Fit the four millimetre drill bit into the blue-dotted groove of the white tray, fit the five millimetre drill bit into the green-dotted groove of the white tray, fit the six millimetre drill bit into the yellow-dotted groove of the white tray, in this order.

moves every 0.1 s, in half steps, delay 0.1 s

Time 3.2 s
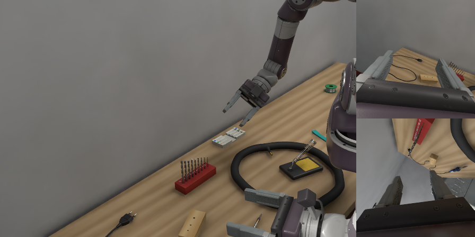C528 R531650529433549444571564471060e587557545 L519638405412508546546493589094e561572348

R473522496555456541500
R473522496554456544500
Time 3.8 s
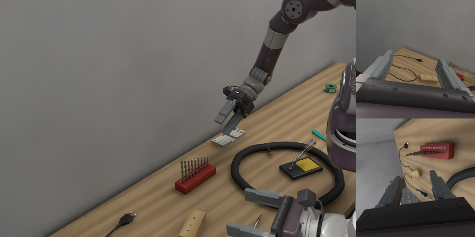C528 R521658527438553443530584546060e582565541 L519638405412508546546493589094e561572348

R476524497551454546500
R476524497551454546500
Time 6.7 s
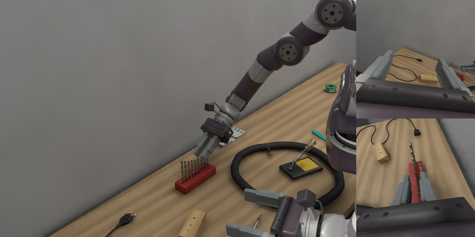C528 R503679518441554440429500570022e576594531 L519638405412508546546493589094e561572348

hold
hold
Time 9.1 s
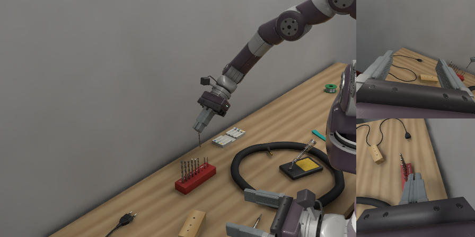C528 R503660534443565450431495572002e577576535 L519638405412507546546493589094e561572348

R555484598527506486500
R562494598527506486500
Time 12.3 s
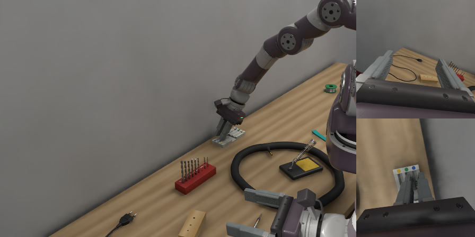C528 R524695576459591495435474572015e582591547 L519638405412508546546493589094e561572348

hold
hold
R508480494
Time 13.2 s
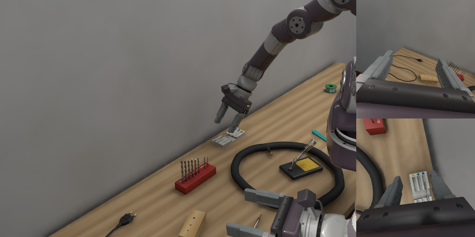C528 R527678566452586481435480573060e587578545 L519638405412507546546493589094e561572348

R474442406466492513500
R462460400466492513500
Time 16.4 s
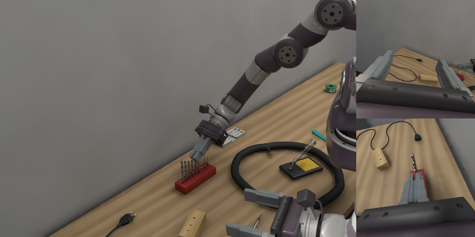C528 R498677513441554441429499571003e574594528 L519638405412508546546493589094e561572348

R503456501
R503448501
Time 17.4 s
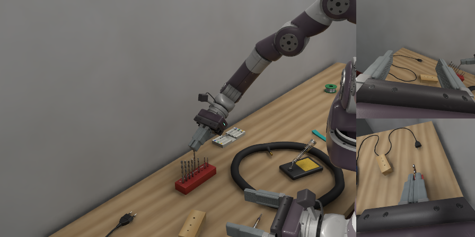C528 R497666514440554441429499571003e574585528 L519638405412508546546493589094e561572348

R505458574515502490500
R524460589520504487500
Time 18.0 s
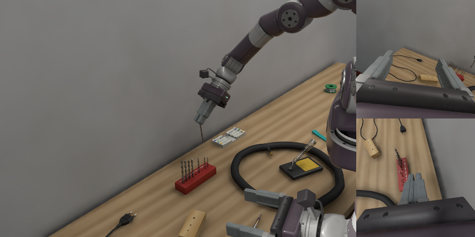C528 R505657540446571455431494573003e578570536 L519638405412507546546493589094e561572348

R570504597526504484500
R574512595525504483500
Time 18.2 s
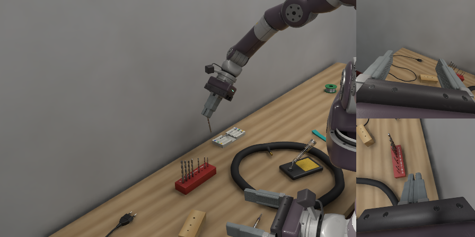C528 R512656550449578463432491573003e582567539 L519638405412507546546493589094e561572348

R575520592525504483500
R574534588526504484500
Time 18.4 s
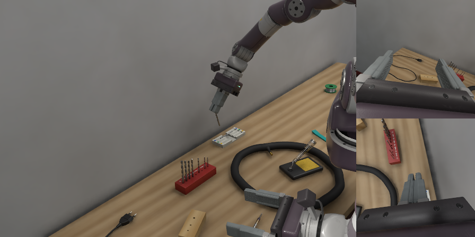C528 R520658560453583470433489573003e585565542 L519638405412507546546493589094e561572348

R569546581526504484500
R555560564522504486500
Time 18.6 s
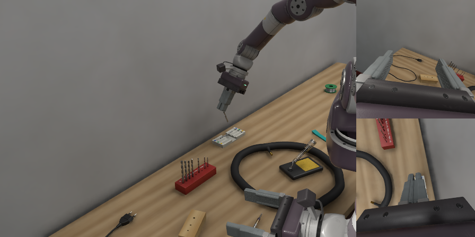C528 R527662568457588478433486573003e587564544 L519638405412507546546493589094e561572348

R539564545519504488500
R524558524512502494500
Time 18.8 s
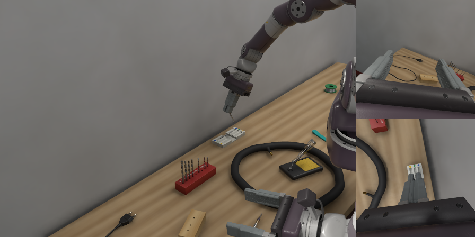C528 R532668574461591484433484572003e588567547 L519638405412507546546493589094e561572348

R511544512507502496500
R505524504
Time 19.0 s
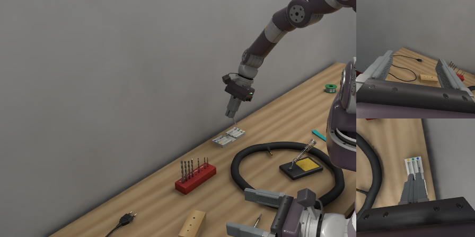C528 R534674576463592488433483572003e588570548 L519638405412508546546493589094e561572348

hold
hold
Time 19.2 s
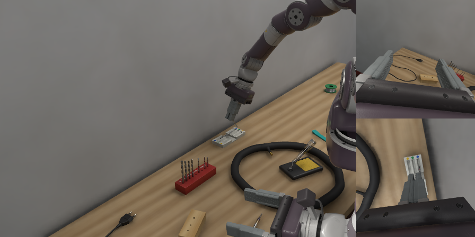C528 R534676577464593489433483572003e588573548 L519638405412508546546493589094e561572348

hold
hold
R503512501
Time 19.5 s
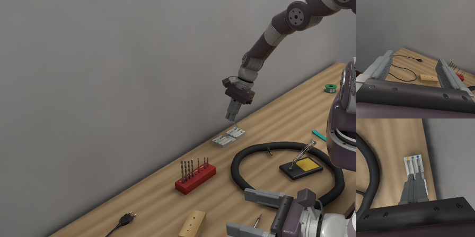C528 R534676577464593489433483572003e588573548 L519638405412508546546493589094e561572348

R504522503
R504524503
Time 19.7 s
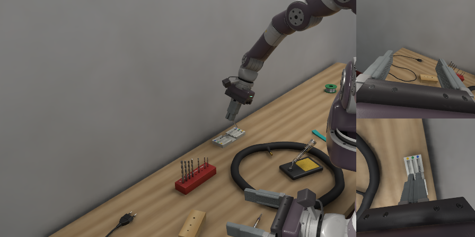C528 R534677577464593489433483572003e588573548 L519638405412508546546493589094e561572348

R501518502
R495514496
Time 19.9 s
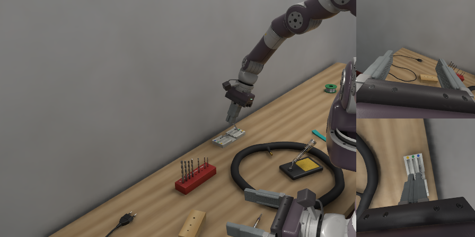C528 R534680577464593489433483572003e587576549 L519638405412508546546493589094e561572348

R487512489
R480520483
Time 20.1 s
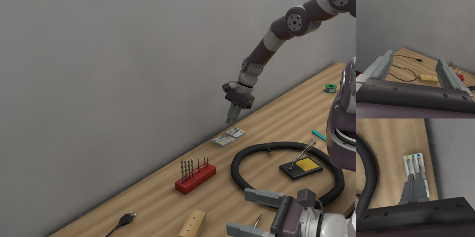C528 R534681577464593489433483572003e587577549 L519638405412508546546493589094e561572348

R476528481
R476540483
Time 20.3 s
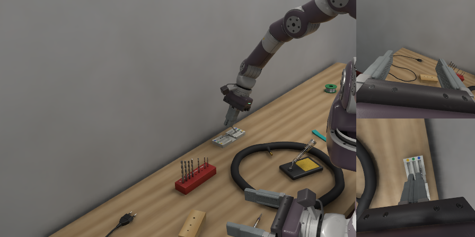C528 R532683575464593489433483572004e585579548 L519638405412508546546493589094e561572348

R478544489
R484540495
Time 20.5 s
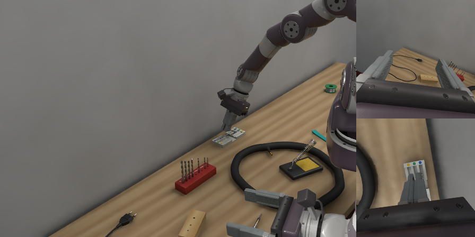C528 R529687573464593489433483572004e584583547 L519638405412508546546493589094e561572348

R490532498
R496522500
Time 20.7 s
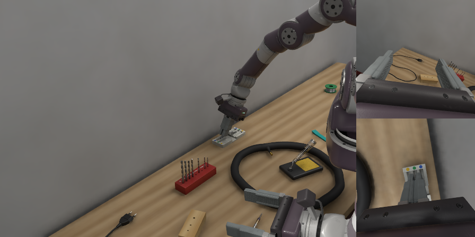C528 R527692573464593489433483572004e582588547 L519638405412508546546493589094e561572348

R500512500501500502515
R502504499501500502511
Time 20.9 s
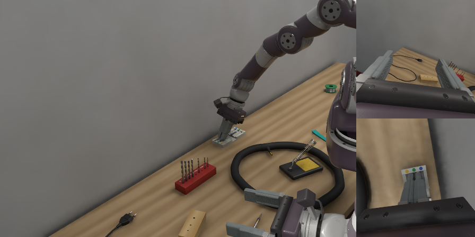C528 R526694573464593489433483572003e582590547 L519638405412508546546493589094e561572348

hold
hold
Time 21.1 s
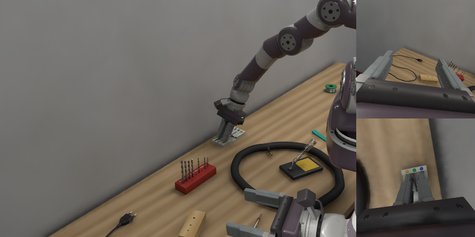C528 R526695573464593489433482572014e582591546 L519638405412508546546493589094e561572348

hold
hold
R508482494498498501500
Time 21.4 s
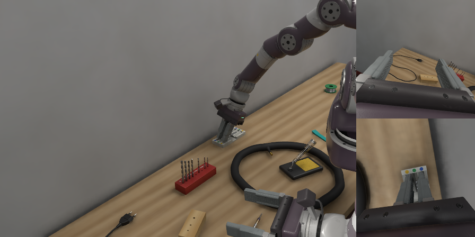C528 R526695573464593489433482572014e582591546 L519638405412508546546493589094e561572348

R513462486496498502540
R517440476489498506540
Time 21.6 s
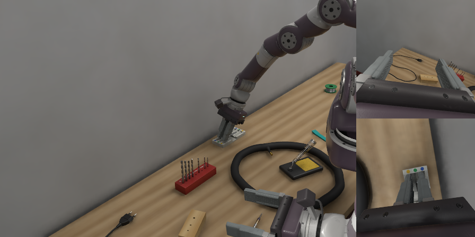C528 R527693572463592488433482572014e582590546 L519638405412508546546493589094e561572348

R519428463480496510534
R514420448474496516500
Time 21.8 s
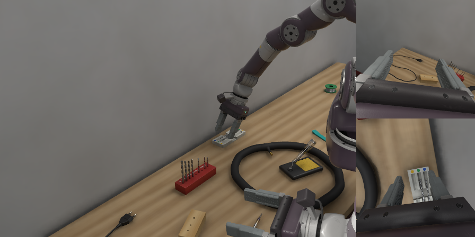C528 R528686569461591484433484572060e584584546 L519638405412507546546493589094e561572348

R502418434471496517500
R486426421470494516500
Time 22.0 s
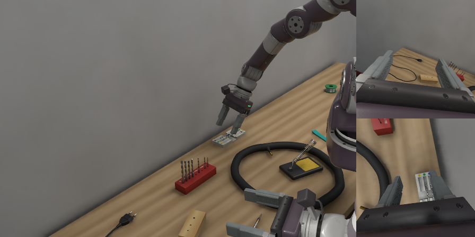C528 R529678563456586476433486573060e587578545 L519638405412507546546493589094e561572348

R471438414470492516500
R459456408471494517500e492498475
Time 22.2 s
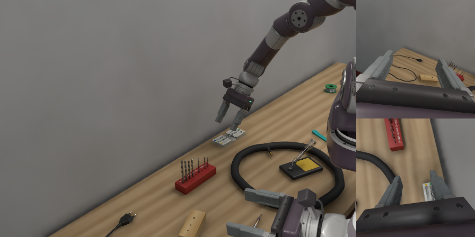C528 R527671555452581467432489573060e588573543 L519638405412507546546493589094e561572348

R451470409469494518500
R446484409469494518500
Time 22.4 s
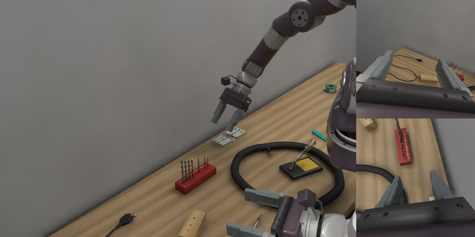C528 R522667545448574459432492573060e587572540 L519638405412507546546493589094e561572348

R445494411471494517500
R452506419474496516500
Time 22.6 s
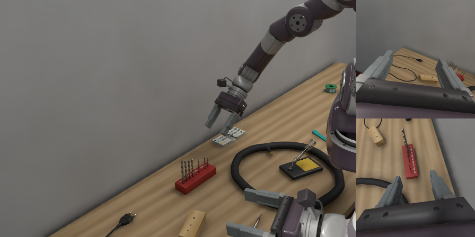C528 R516666536444567450431496572060e585574538 L519638405412508546546493589094e561572348

R461514433478496514500
R473518451485498510500
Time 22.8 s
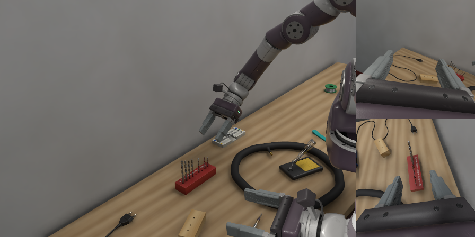C528 R511667528442559444430499571060e582579536 L519638405412508546546493589094e561572348

R485520467
R494512485497500504500
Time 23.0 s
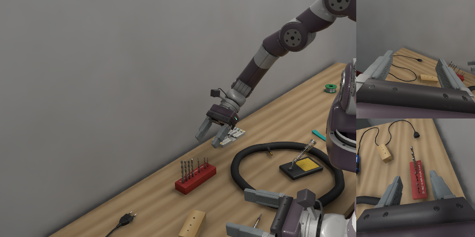C528 R508669523441555441429500570060e580584534 L519638405412508546546493589094e561572348

hold
R503498501
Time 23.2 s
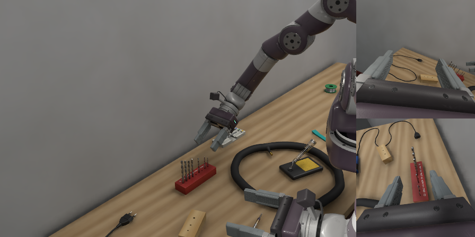C528 R507670522441554441429500570060e579586533 L519638405412508546546493589094e561572348

hold
R501498497500500500462
R487498484
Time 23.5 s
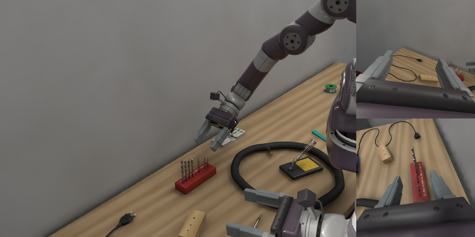C528 R507670522441554441429499571060e579586533 L519638405412508546546493589094e561572348

R472498467
R451500449
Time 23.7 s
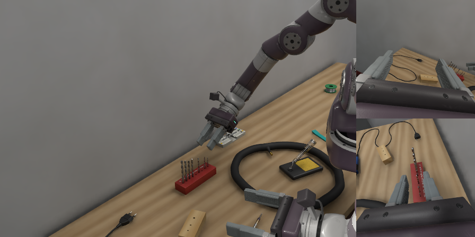C528 R506670521441554441429500570022e579586532 L519638405412508546546493589094e561572348

R440502436
R448510443
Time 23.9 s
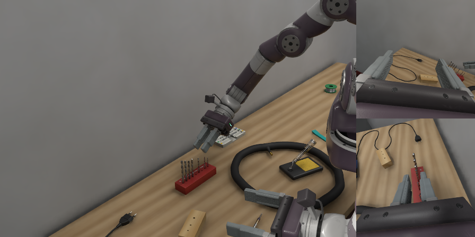C528 R501670516441554441429500570022e576587529 L519638405412508546546493589094e561572348

R466514461
R485516483
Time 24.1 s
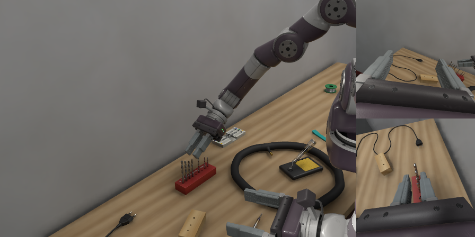C528 R495672509441555440429500570022e573590526 L519638405412508546546493589094e561572348

R495512496
R501508502
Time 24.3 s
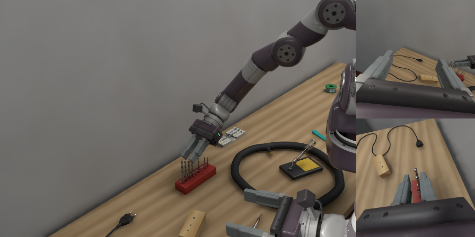C528 R493674507441555441429500570022e572592524 L518638405412508546546493589094e561572348

hold
hold
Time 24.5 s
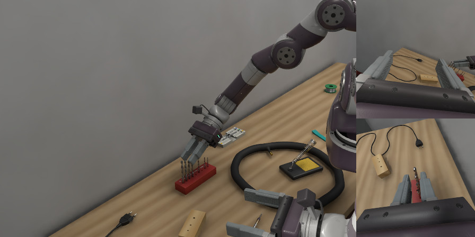C528 R492675507441554441429500570022e571593524 L519638405412508546546493589094e561572348

hold
R503498501500500500478
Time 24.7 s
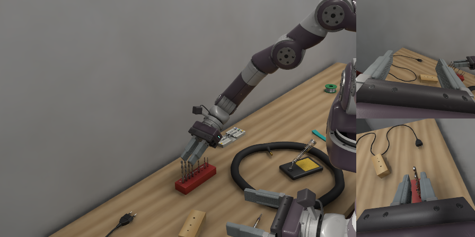C528 R492675507441554441429499570022e571593524 L519638405412508546546493589094e561572348

hold
hold
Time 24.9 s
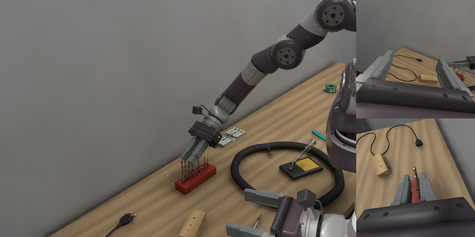C528 R492675507441555441429499570007e572593524 L519638405412508546546493589094e561572348

hold
R503492501
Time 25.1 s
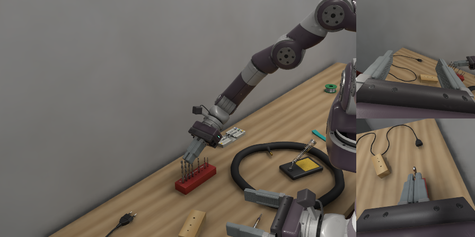C528 R492675507441555441429500570004e571593524 L519638405412508546546493589094e561572348

R504484500
R503468501
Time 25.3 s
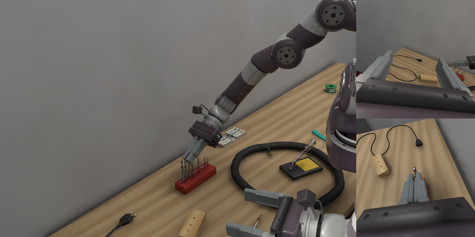C528 R493674507441555441429500571004e572593524 L519638405412508546546493589094e561572348

R503450501
R503452501
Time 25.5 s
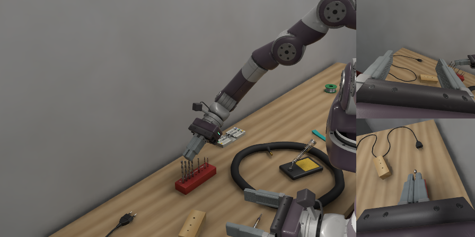C528 R493670507441555441429500571004e572590524 L519638405412508546546493589094e561572348

R503472501
hold
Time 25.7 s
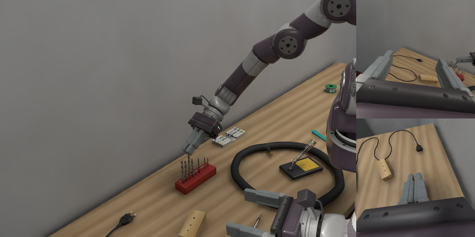C528 R493666507441555441429499571004e572585524 L519638405412507546546493589094e561572348

hold
hold
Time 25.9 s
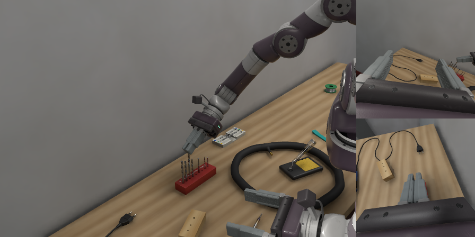C528 R493666507441555441429500570004e572585524 L519638405412507546546493589094e561572348

R495486516
R490472532502500499500
